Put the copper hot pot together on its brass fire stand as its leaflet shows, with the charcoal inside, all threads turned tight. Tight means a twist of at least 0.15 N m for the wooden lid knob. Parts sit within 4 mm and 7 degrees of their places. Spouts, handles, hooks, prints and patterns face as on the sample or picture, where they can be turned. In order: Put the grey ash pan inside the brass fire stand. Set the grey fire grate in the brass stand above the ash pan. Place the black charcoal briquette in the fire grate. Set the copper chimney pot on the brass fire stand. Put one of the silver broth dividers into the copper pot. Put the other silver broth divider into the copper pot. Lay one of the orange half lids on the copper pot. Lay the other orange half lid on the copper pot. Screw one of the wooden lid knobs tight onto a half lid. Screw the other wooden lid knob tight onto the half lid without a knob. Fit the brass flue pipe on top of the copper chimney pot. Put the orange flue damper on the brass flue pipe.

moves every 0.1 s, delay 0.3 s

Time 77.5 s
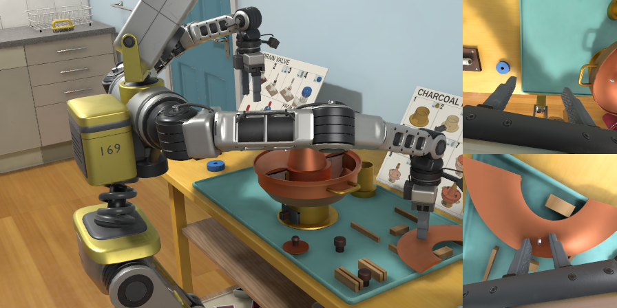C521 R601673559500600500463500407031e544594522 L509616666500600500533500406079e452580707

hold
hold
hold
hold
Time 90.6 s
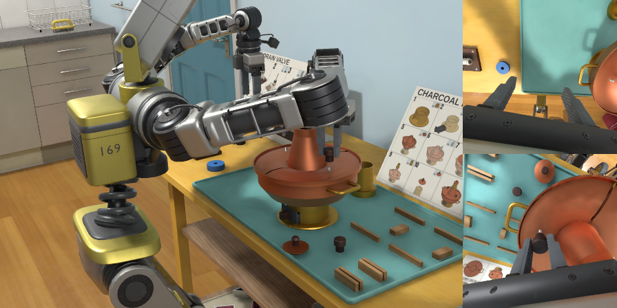C521 R552631582502600500410501543025e537577511 L509616666500600500533500406079e452580707

R500502498499500500500
R499505498
R499507499
R500508499
R500508499
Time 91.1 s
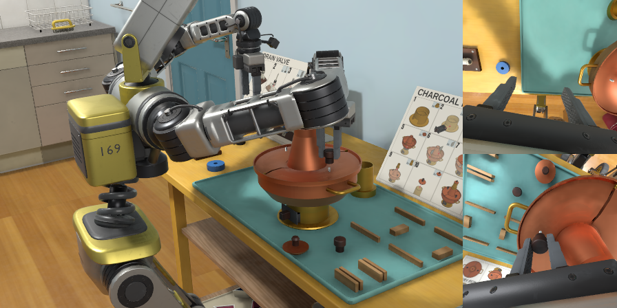C521 R552632582502600499410502543025e537577511 L509616666500600500533500406079e452581707

R500507500
R500505500
R500504500
hold
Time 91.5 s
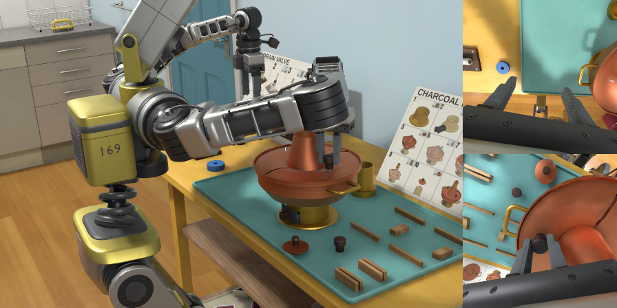C521 R551635581502600499410502543025e538578511 L509616666500600500533500406079e452581707

hold
R500501500500523499500
R500501500500546499500
R500501500501554499500e499495501
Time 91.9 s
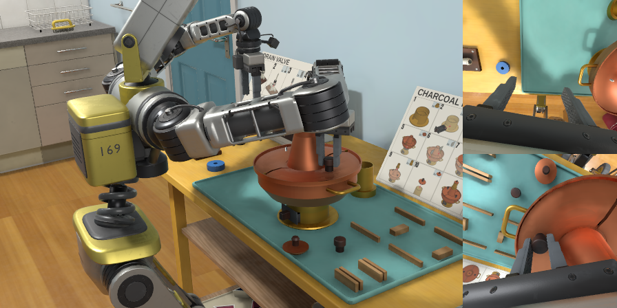C521 R551636581502600499410502543025e538579511 L509616666500600500533500406079e452581707

R500501500501554499500
R500501500501554499500
R500501500501554499500e498493501
R500501500501554499500
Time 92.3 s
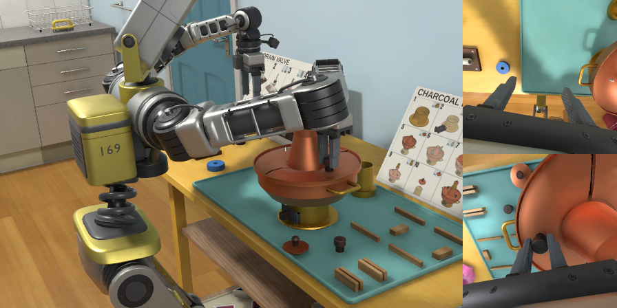C521 R551636581502600499453502588025e538578511 L509616666500600500533500406079e452580707

R500501500501554499500
R501501500501554499500
R501501500502554499500e498495500
R500501500502554498500
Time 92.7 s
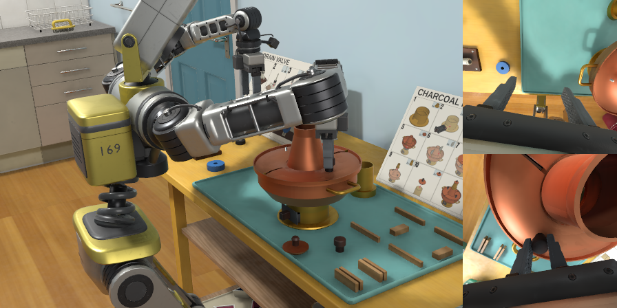C521 R551637581502600498532501595025e537575511 L509616666500600500533500406079e452580707

R500501500501554498500
R501501500501554499500e498493501
R501501500502554499500
R500501500502554498500
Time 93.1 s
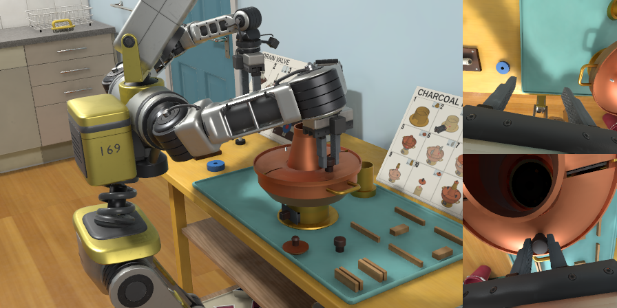C521 R551637581502600499591499542025e536573512 L509616666500600500533500406079e452580707

R500501500501554498500e497492501
R500501500500554499500
R500501500500554499500
R500501500501554498500e497492502
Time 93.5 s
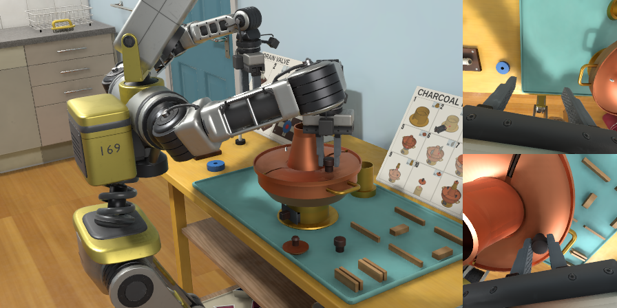C521 R551637581501600499593499462025e536571512 L509616666500600500533500406079e452580707

R500501500501554498500
R500501500501554499500
R500500500501554500500
R500500500501554500500e500499501
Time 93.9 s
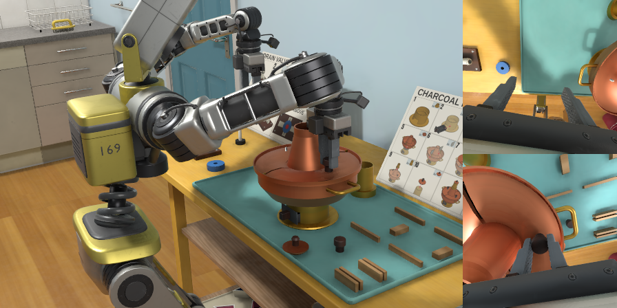C521 R551637581502600499536499407025e534568513 L509616666500600500533500406079e452580707

R500500501501554499500
R500501501501554499500
R500501501502554499500e500502498
R501501500502554498500
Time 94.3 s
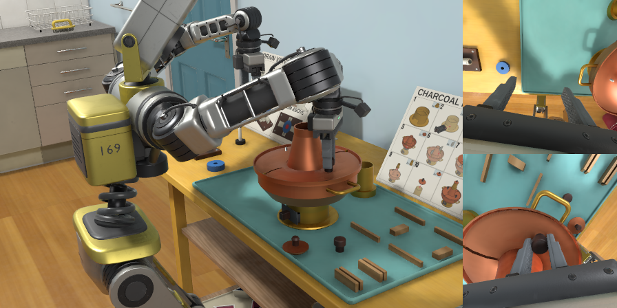C521 R551637581501600498457499410025e534566514 L509616666500600500533500406079e452580707

R501501500501550498500
R501500500501531499500
R501500500501511499500
hold
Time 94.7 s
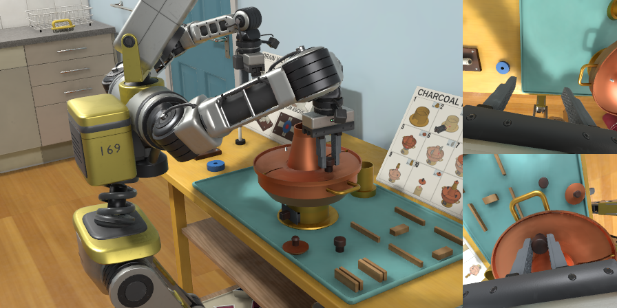C521 R551637581501600498405501469025e534565514 L509616666500600500533500406079e452580707

hold
R500501500500477499511
R500501500499454500500
R500501500499446500500
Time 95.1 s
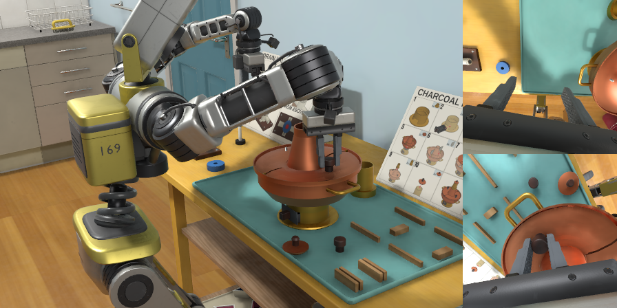C521 R551637581501600499401501487025e533565514 L509616666500600500533500406079e452580707

R500500500500446500500
R500500500499446500500e501505498
R500500500499446500500
R500500500499445501500
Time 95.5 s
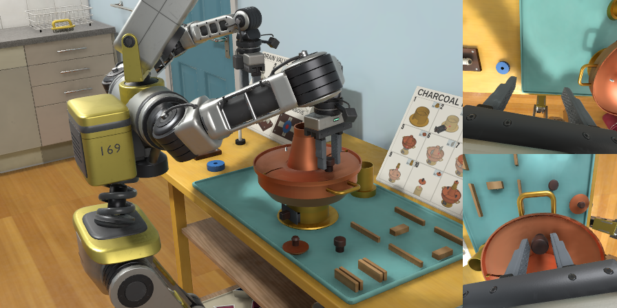C521 R551637581502600499429500430036e535567513 L509616666500600500533500406079e452580707

R500500500499445501500
R501500500499446500500e502504499
R500500500499446500500
R500500500499446501500
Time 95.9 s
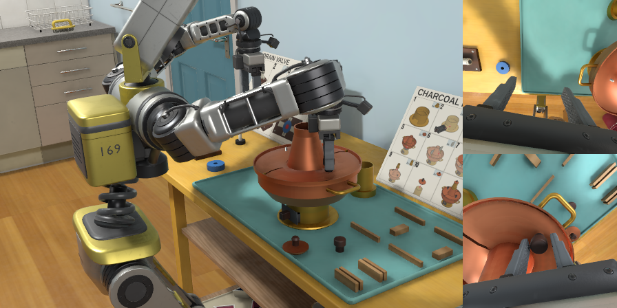C521 R551637581502600499503499400036e535571512 L509616666500600500533500406079e452581707

R500500500499446501500
R500500500499445501500e501504499
R500500500499445501500
R500500501499446500500
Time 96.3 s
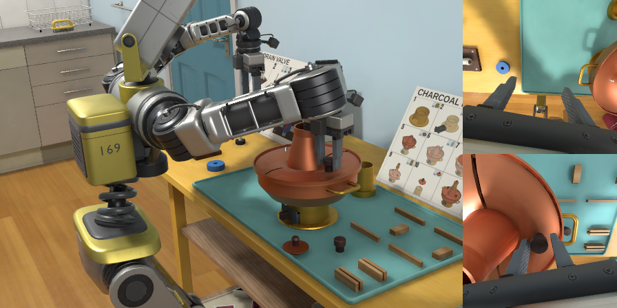C521 R551637581502600499575498434036e536573512 L509616666500600500533500406079e452580707

R500500500499446500500
R500500500499445501500e500502499
R500500500499445501500
R500500500499446501500
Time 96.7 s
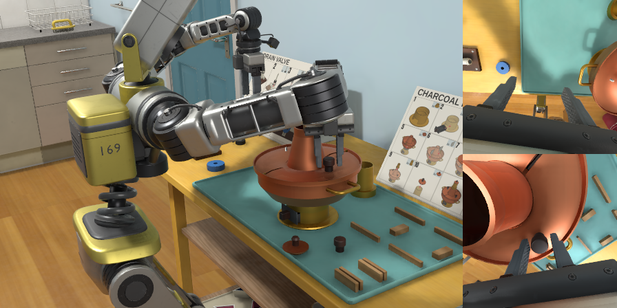C521 R551637582502600499599498510036e537576511 L509616666500600500533500406079e452580707

R500500500499446501500
R500500500499446501500e501503500
R500500500499446500500
R500500500499445500500
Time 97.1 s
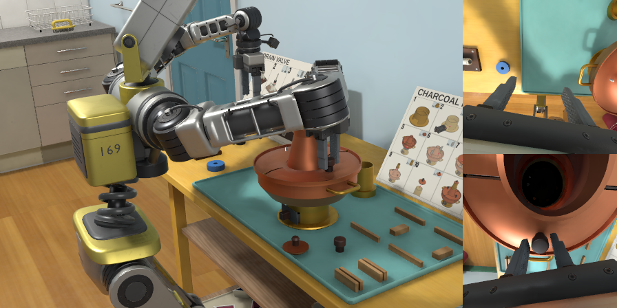C521 R551637581502600499560500580036e538578511 L509616666500600500533500406079e452581707

R500500500499445501500
R500500500499446501500e501503501
R500500500499446501500
R500500500499446500500
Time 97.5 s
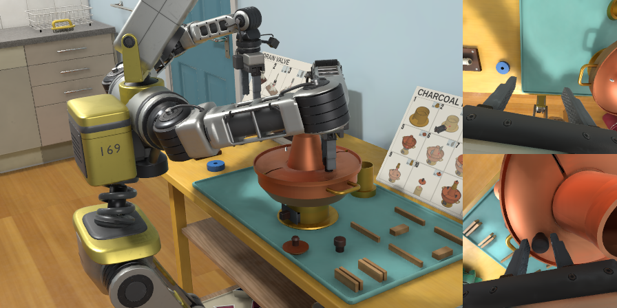C521 R551637581502600499482501598036e538580511 L509616666500600500533500406079e452580707

R500501500499449500500e501503501
R500500500499468500500
hold
R500500500500498500500
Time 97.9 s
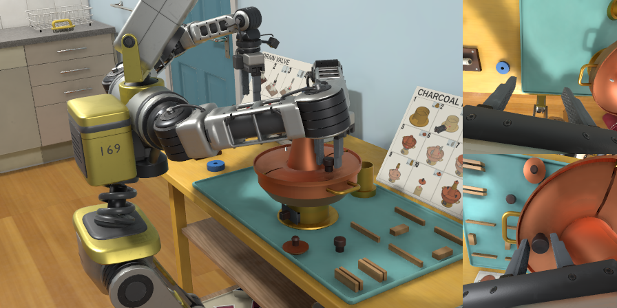C521 R551637581502600499416502555036e538582511 L509616666500600500533500406079e452580707

hold
hold
R500500500500504500464
R500500500500510500500
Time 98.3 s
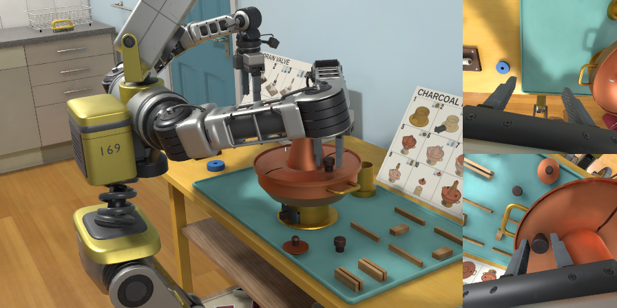C521 R551637581502600499407502537036e539582511 L509616666500600500533500406079e452580707

R500500500500527500500
R500500500501544500500e499495501
R500500500501552499500
R500500500501554499500
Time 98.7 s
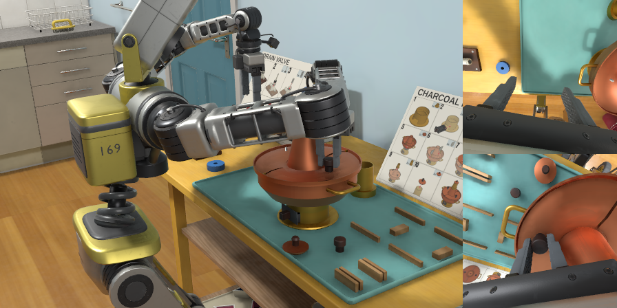C521 R551637581502600499413502548026e539582511 L509616666500600500533500406079e452580707

R500500500501555499500
R501500500502555499500e498494500
R501500501502554499500
R500500500501554499500
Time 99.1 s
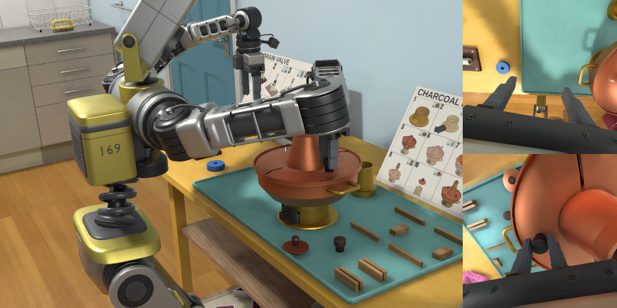C521 R551637581502600498472502596026e538580511 L509616666500600500533500406079e452580707

R500500500501554499500
R500501500501554499500e498494500
R500501500501554499500
R500500500501554498500
